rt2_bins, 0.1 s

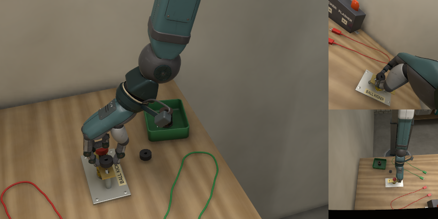R 633 39 945, 0 0 -100, 100 4 0, 12, tips 15 28 124, 15 66 125, 6 44 66. Base. Camera 595 694 1567, -10 -79 -61, -99 12 -1

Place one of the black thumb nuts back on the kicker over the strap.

0 128 128 128 128 128 128 255 128 128 128 128 128 128 128 128 128 128 128 128
